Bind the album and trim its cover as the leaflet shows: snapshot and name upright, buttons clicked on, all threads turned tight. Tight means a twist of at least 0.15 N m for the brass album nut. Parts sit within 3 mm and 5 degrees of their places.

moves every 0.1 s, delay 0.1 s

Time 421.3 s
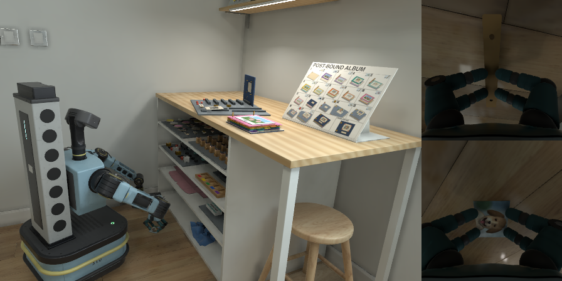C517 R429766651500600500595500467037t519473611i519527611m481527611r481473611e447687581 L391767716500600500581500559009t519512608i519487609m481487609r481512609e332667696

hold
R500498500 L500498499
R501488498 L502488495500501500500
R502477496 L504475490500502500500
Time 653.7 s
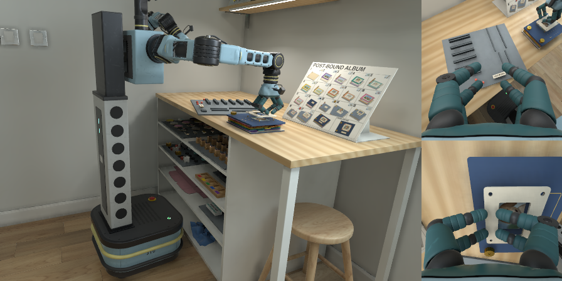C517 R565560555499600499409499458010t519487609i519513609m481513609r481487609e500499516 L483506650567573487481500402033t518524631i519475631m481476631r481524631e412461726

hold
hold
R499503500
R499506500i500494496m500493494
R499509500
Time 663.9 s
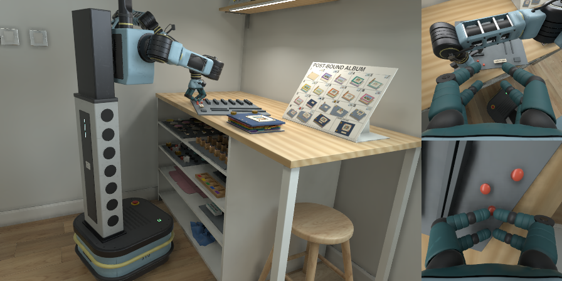C517 R484571678501600500420501441003t519491610i519510610m481507609r481493609e506518604 L461506649568573501502500400033t518524631i519475631m481476631r481524631e376461708

Rt500503497i500495496m500498497r500502497
R500498499
R500486499
R501473496t500504498m500497498r500503498
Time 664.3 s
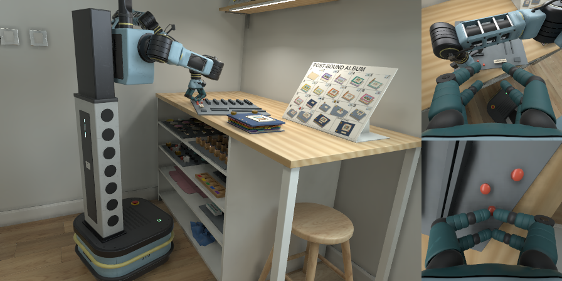C517 R484571678501600500420501441003t519491609i519510609m481507608r481493608e506518604 L461506649568573501502500400033t518524631i519475631m481476631r481524631e376461708

R509465484i500494496
R520464470i500493496m500496498r500504498
R531473455
R538483444
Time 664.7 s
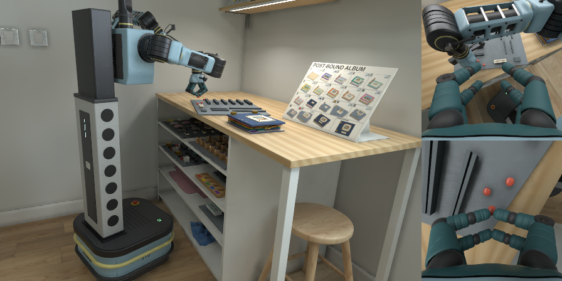C517 R487562674501600501420501441003t519491609i519510609m481506607r481494608e509515601 L461506649568573501502500400033t518524631i519475631m481476631r481524631e376461708

R541491439
R542495436
R542497436
R543497436
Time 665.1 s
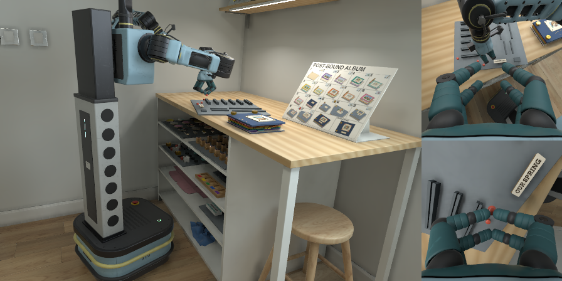C517 R499557656501600502420502441003t519491610i519510609m481506608r481494608e517513582 L461506649568573501502500400033t518524631i519475631m481476631r481524631e376461708

R543497436
R543497435
R543497435
R543497436
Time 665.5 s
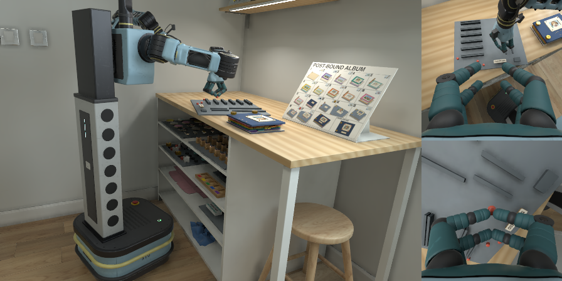C517 R515556633501600501420501441003t519491610i519510609m481506608r481494608e519510554 L461506648568573501502500400033t518524631i519475631m481476631r481524631e376461708

R542497436
R542496436
R542496436
R542496436
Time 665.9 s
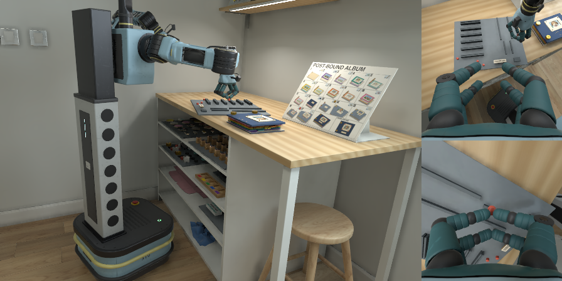C517 R528556613500600501420501441003t519491610i519510609m481506608r481494608e514505535 L461506648568573501502500400033t518524631i519475631m481476631r481524631e376461708

R542496437
R542496437
R542496437
R542497437
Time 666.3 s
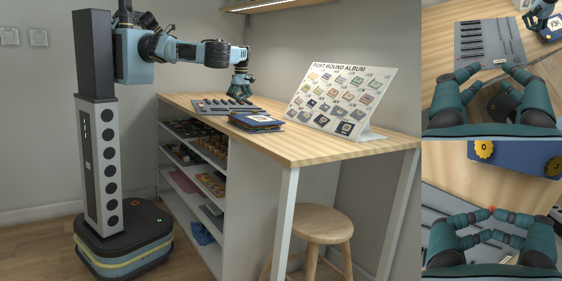C517 R540555595500600501420501441003t519491610i519510609m481506608r481494608e508500525 L461506648568573501502500400033t518524631i519475631m481476631r481524631e376461708

R541498438
R538501442
R527510457
R516517474
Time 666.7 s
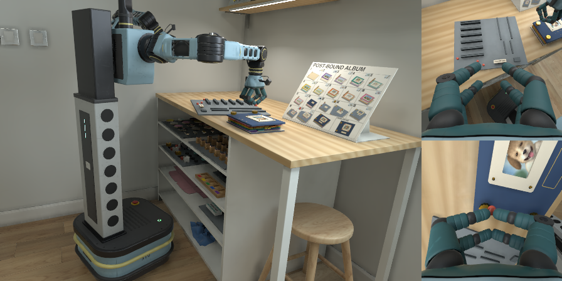C517 R555555573500600501420501441003t519491610i519510609m481506608r481494608e502496518 L461506648568573501502500400033t518524631i519475631m481476631r481524631e376461708

R507516488
hold
R500503499500500499500
hold
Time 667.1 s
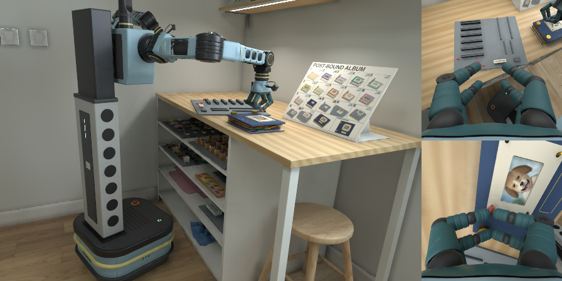C517 R558560569500600501420500441003t519491610i519510609m481506608r481494608e501496517 L461506648568573501502500400033t518524631i519475631m481476631r481524631e376461708

R498500500500500499500
hold
hold
R498502501
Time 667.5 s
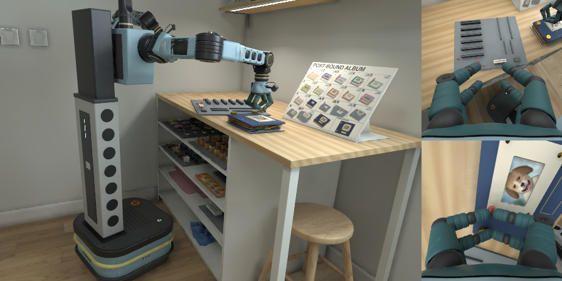C517 R558560569501600501420501441003t519491610i519510609m481506608r481494608e501496517 L461506648568573501502500400033t518524631i519475631m481476631r481524631e376461708

R498505501
R498507501
R498507501
R498507501t500505497i500493495m500496497r500504497
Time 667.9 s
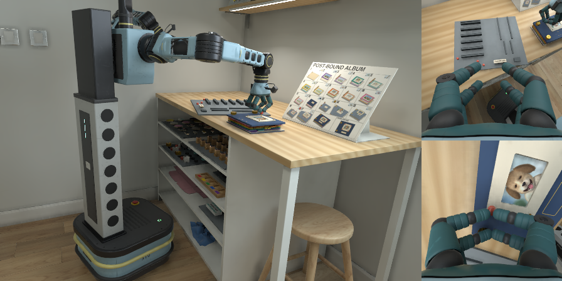C517 R558562569501600501420501441003t519491610i519510609m481506608r481494608e501496517 L461506648568573501502500400033t518524631i519475631m481476631r481524631e376461708

R498507500
R498507500
R499507500
hold
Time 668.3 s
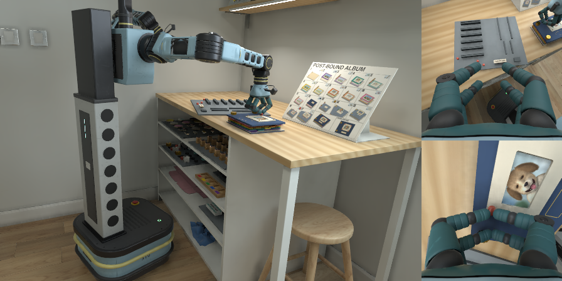C517 R558563569502600500420501441003t519491609i519510609m481506608r481494608e501496517 L461506648568573501502500400033t518524631i519475631m481476631r481524631e376461708

hold
R498502500
R498499500
R498498500
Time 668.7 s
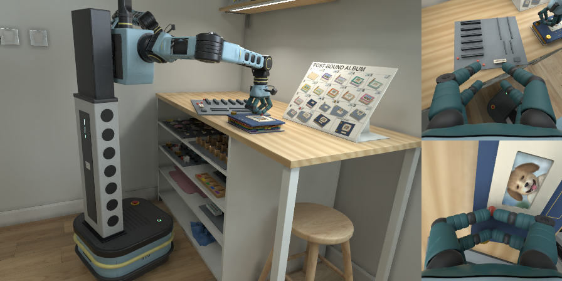C517 R558563569502600500420501440003t519491609i519510608m481506608r481494608e502496518 L461506648568573501502500400033t518524631i519475631m481476631r481524631e376461708

R498496500
hold
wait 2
Rt500503498i500494496m500497498r500503498
Rt500501499i500498498m500499499r500501499
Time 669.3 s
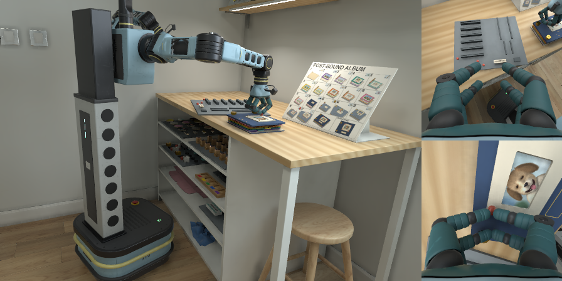C517 R558563569501600501420501441003t519491610i519510610m481506608r481494608e501496517 L461506648568573501502500400033t518524631i519475631m481476631r481524631e376461708

Rt500499500i500501500m500501500r500499500
R499498500t500497500i500504500m500503500r500497500
Rt500494500i500506500m500505500r500495500
Rm500507501r500493501
Rm500506501r500494501
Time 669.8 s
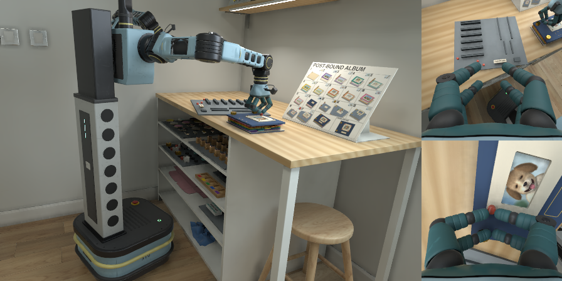C517 R558563569501600501420501441011t519486610i519514609m481510608r481490608e501496517 L461506648568573501502500400033t518524631i519475631m481476631r481524631e376461708

hold
R498497500t500500499m500503500r500498500
R497486502t500500499
R494476506m500501500r500499500
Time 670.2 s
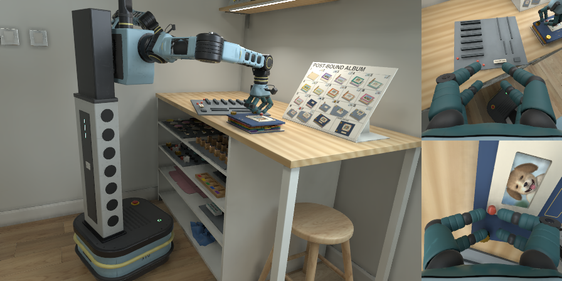C517 R558563569501600501420501441015t519485610i519516609m481515609r481485609e501496517 L461506648568573501502500400033t518524631i519475631m481476631r481524631e376461708

R483475521
R470481537
R460489550
R455495556
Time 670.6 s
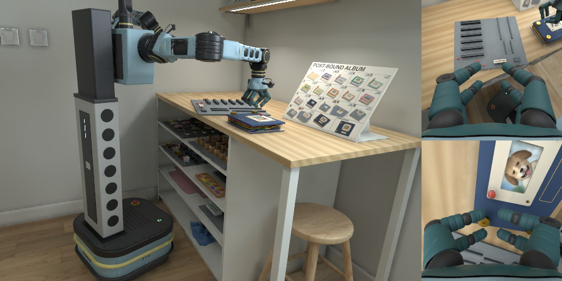C517 R552556576501600501420502441015t519485609i519516609m481516609r481485609e502496518 L461506648568573501502500400033t518524631i519475631m481476631r481524631e376461708

R453499558
R452501559
R452501559e523516532
R452501559e523515537
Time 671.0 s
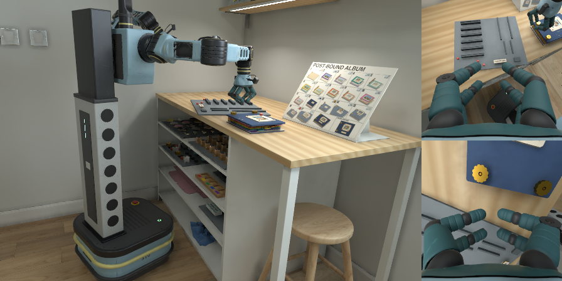C517 R540555593502600500420501441015t519485609i519516609m481516609r481485609e507500523 L461506648568573501502500400033t518524631i519475631m481476631r481524631e376461708

R452501559
R452501559
R452501560
R452500560500500501500
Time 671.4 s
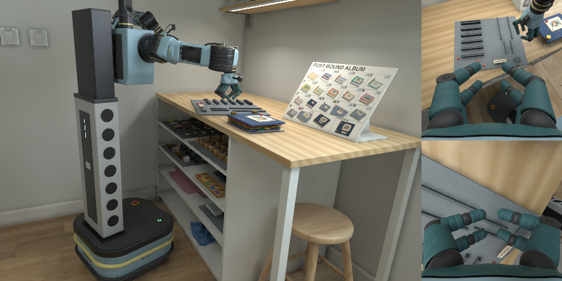C517 R523556614501600500420501441015t519485609i519516609m481516609r481485609e516506541 L461506648568573501502500400033t518524631i519475631m481476631r481524631e376461708

R452501559
R451501559
R452501559
R452501559e498508569
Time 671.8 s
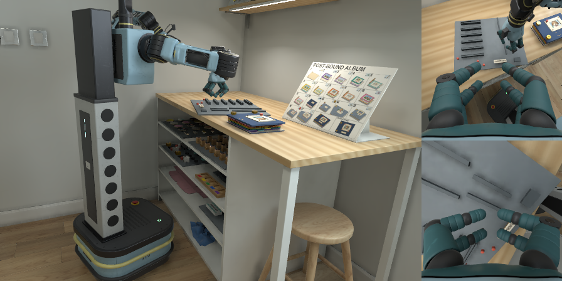C517 R511556631501600499419500441015t519485609i519516609m481516609r481485609e519511556 L461506648568573501502500400033t518524631i519475631m481476631r481524631e376461708

R452501559
R452502558
R454506555
R459512549
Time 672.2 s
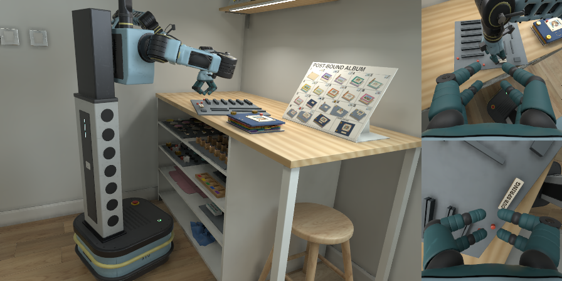C517 R496557651500600499419500441015t519485609i519516609m481516609r481485609e518513579 L461506649568573501502500400033t518524631i519475631m481476631r481524631e376460708

R472520534
R484525519
R494521507
hold
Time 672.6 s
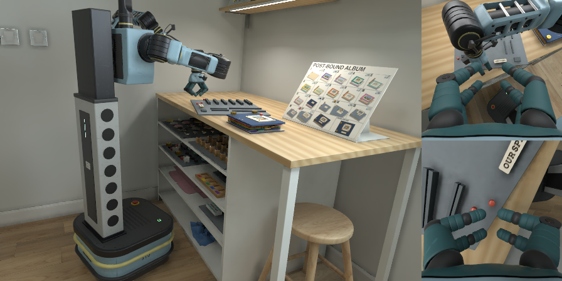C517 R485563664501600499420500441015t519485609i519516609m481516609r481485609e512516593 L461506649568573501502500400033t518524631i519475631m481476631r481524631e376460708

hold
hold
hold
hold
